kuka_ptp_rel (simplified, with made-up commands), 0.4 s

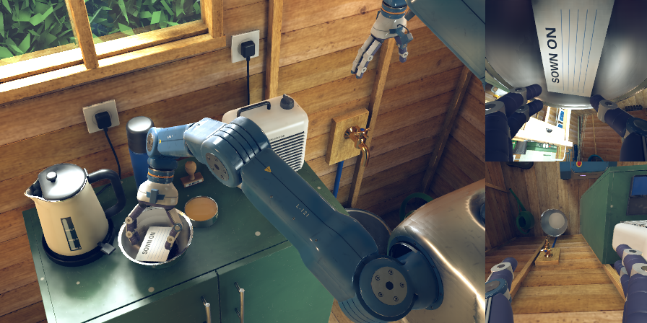R joints 136 0 53 0 -81 -90, 664 -225 318, 1 0 -100, 0 100 0, 126, tips 0 -75 146, 12 74 147, -12 74 147. L joints 116 19 62 -38 -76 55, 545 475 99, -43 38 -82, -60 -80 -5, 63, tips 0 41 145, 12 -40 146, -12 -39 147. Torso joints 703. Camera -207 606 1077, 64 -31 -70, -44 -90 0

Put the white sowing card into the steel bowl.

R: PTP_REL {A1 -0.24, A2 -0.05, A3 -0.35, A4 0.01, A5 -0.16, A6 0.03}
L: PTP_REL {A1 8.61, A2 0.30, A3 1.65, A4 -1.19, A5 -6.59, A6 -2.22}
L: GRIP(63.2)
